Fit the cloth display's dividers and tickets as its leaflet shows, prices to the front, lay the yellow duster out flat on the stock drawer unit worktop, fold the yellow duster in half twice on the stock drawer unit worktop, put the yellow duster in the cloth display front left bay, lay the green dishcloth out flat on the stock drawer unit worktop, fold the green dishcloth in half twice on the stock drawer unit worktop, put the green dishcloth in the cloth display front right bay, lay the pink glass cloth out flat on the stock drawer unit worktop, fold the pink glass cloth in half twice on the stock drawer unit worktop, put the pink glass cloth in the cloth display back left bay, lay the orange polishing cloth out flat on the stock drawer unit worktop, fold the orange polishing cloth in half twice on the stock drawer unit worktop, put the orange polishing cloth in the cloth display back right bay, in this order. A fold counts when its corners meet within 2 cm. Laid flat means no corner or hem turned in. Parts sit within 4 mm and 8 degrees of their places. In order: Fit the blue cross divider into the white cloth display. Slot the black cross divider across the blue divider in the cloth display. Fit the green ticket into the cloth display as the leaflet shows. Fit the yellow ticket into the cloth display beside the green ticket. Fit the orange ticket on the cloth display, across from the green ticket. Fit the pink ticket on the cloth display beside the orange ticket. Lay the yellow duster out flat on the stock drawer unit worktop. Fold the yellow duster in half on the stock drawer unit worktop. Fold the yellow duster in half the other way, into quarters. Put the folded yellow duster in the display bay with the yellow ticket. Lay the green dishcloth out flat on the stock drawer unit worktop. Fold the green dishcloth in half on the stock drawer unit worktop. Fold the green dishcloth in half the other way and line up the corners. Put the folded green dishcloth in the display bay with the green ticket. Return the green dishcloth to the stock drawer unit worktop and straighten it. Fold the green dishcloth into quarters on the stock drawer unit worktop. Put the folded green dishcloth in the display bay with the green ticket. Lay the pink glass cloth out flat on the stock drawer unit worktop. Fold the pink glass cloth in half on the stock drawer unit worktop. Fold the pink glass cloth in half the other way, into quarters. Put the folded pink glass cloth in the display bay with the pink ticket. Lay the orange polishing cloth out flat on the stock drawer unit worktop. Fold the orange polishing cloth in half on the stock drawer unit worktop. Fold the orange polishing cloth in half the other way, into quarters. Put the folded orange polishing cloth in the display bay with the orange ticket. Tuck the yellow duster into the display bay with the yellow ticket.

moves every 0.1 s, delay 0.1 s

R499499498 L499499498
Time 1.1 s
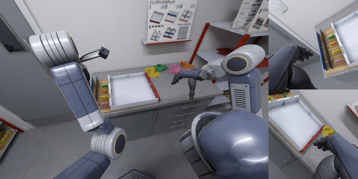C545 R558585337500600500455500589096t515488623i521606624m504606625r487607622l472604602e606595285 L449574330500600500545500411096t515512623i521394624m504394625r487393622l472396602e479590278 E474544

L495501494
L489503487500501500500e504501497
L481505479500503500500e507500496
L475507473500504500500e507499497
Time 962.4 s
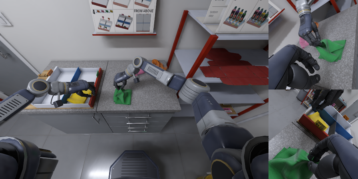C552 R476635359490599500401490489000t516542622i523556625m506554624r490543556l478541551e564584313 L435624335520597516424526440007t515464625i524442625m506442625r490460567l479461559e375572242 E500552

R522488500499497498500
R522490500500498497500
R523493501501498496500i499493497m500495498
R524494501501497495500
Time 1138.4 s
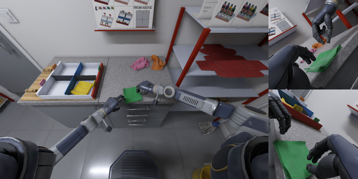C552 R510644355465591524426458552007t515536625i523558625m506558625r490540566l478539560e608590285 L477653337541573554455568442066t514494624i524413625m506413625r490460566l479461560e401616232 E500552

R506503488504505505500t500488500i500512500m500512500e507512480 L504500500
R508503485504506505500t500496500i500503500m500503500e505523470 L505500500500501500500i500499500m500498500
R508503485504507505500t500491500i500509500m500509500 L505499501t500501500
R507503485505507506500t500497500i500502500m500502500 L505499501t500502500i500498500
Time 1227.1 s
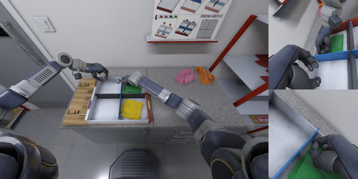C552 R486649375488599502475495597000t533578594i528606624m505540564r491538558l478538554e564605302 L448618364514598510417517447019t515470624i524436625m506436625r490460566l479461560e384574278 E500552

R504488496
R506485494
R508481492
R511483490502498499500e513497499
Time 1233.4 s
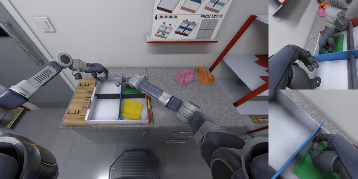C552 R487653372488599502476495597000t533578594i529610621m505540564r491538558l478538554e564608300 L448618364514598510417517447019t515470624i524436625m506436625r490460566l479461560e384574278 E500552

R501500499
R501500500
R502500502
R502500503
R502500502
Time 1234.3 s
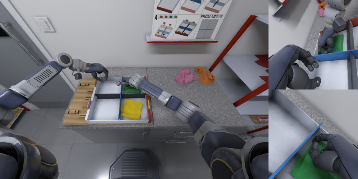C552 R487654374488599503476495597000t533578594i529610622m505540564r491538558l478538554e564607300 L448618364514598510417517447019t515470624i524436625m506436625r490460566l479461560e384574278 E500552

hold
hold
Ri499501499
hold
R501500499i499502499
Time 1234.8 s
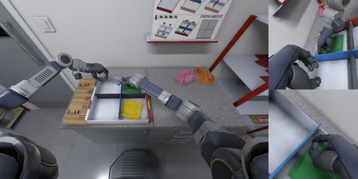C552 R487654375488599503476494597000t533578594i529609622m505540564r491538558l478538554e564607300 L448618364514598510417517447019t515470624i524436625m506436625r490460566l479461560e385575278 E500552

R502497498
R502492498499499499500
R502486499i499500500
R501483498500500500500i500499500
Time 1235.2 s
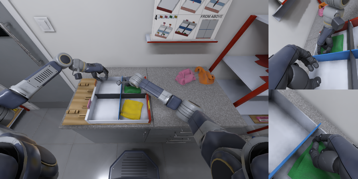C552 R488652375489599502475496597000t533578594i528611621m505540564r491538558l478538554e564606301 L448618364514598510417517447019t515470624i524436625m506436625r490460566l479461560e384574278 E500552

R502484497
R503484495
R504482493
R506481492501499500500
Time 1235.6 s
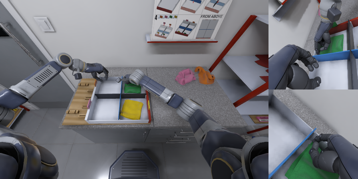C552 R488645373489599502475495597000t533578594i528610621m505540564r491538558l478538554e566605301 L448618364514598510417517447019t515470624i524436625m506436625r490460566l479461560e384574278 E500552

R511484492502496500500
R516488491504494500500e519502494
R519490490505493500500
R518492490505493500500
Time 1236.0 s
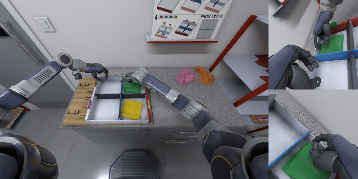C552 R494638370489599506469491595000t533578594i528610621m505540564r491538558l478538554e574606298 L448618364514598510417517447019t515470624i524436625m506436625r490460566l479461560e384574278 E500552

R514494492503494500500
R509497495502496500500
R504498498
hold
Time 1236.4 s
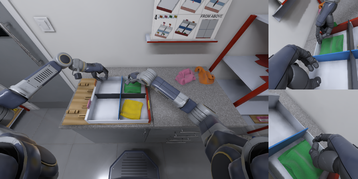C552 R498636368488599510462486591000t533578594i528610621m505540564r491538558l478538554e578608295 L448618364514598510417517447019t515470624i524436625m506436625r490460566l479461560e384574278 E500552

hold
R499502500499501500500
R497505501498503500500
R494508502497504500500
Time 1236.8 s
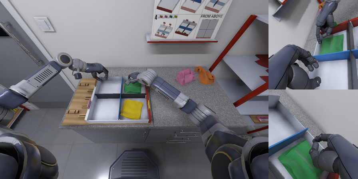C552 R498637368488599509463487592000t533578594i528610621m505540564r491538558l478538554e577607296 L448618364514598510417517447019t515470624i524436625m506436625r490460566l479461560e384574278 E500552

R491511503497505500500
R491511503497506500500
R492511502497505500500
R493511502497505501500
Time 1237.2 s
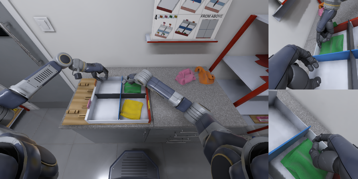C552 R495641369489599505470492595000t533578594i528610621m505540564r491538558l478538554e573607297 L448618364514598510417517447019t515470624i524436625m506436625r490460566l479461560e384574278 E500552

R494512501497504501500
R496513500
R498513500500501500500
R500511499
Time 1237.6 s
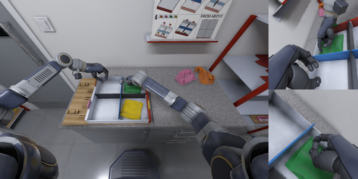C552 R492647370489599502475495597000t533578594i528610621m505540564r491538558l478538554e568608298 L448618364514598510417517447019t515470624i524436625m506436625r490460566l479461560e384574278 E500552

R501508498e500499500
R501507499
R501506499
R500505498
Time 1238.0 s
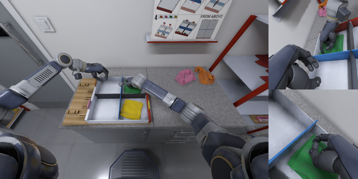C552 R492652370489599502475495597000t533578594i528610621m505540564r491538558l478538554e568609297 L448618364514598510417517447019t515470624i524436625m506436625r490460566l479461560e384575278 E500552

hold
R503500499
R505499498i501500500
R506499498
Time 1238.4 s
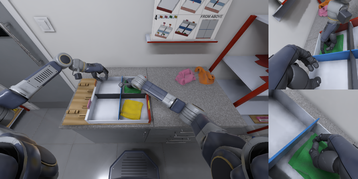C552 R492653370489599502475495597000t533578594i529610621m505540564r491538558l478538554e569609297 L448618364514598510417517447019t515470624i524436625m506436625r490460566l479461560e384574278 E500552

R506499498
R505499497
R504499497
R503496498
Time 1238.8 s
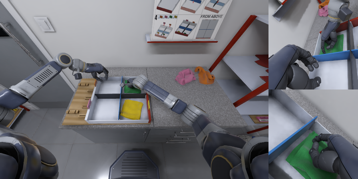C552 R494653370489599502475495597000t533578594i529610621m505540564r491538558l478538554e570610296 L448618364514598510417517447019t515470624i524436625m506436625r490460566l479461560e384574278 E500552

R502492498
R504487496
R506484493
R505489494
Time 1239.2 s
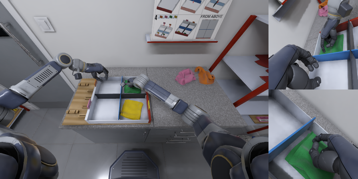C552 R495649369489599502475495597000t533578594i529610621m505540564r491538558l478538554e572610295 L448618364514598510417517447019t515470624i524436625m506436625r490460566l479461560e384574278 E500552

R502496497
hold
hold
hold
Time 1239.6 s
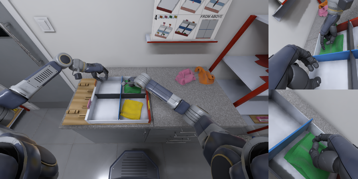C552 R496647368489599502475495597000t533578594i529610621m505540564r491538558l478538554e572610295 L448618364514598510417517447019t515470624i524436625m506436625r490460566l479461560e384574278 E500552

R505494499501497500500 L504499499500498500500t500502500i500498500m500499500
R509488498502493499500 L508499500500496500500t500504500i500496500m500497500
R513482497503490499500 L512500501500494500500m500497500e501494504
R515478496503488499500 L515500501501493499500t500504500i500496500m500496500e501493504
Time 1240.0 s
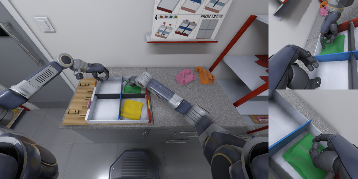C552 R498644367489599503468494595000t533578594i529610621m505540564r491538558l478538554e576609295 L450618364514598510419517444024t515473624i524434625m506434625r490460566l479461560e385573278 E500552

R516477496504487498500 L515500501501493499500
R517479496504487498500e520491499 L516500501501492499500
R519482497504486499500e522492497 L517502503501489499500
R522484499504486500500e521493494 L519503505501487499500
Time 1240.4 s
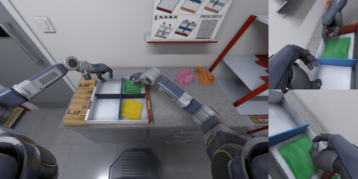C552 R504635367491599507453490588000t533578594i529610621m505540564r491538558l478538554e582606294 L456619365514598512425519436030t514476624i524431625m506431625r490460566l479461560e385571280 E500552

R523486499504486501500 L521504505501487500500
R522487499504486501500 L521503504501487500500
R518490499503488500500 L516502503501490499500e509485514
R512492499502492500500 L511501502500493499500
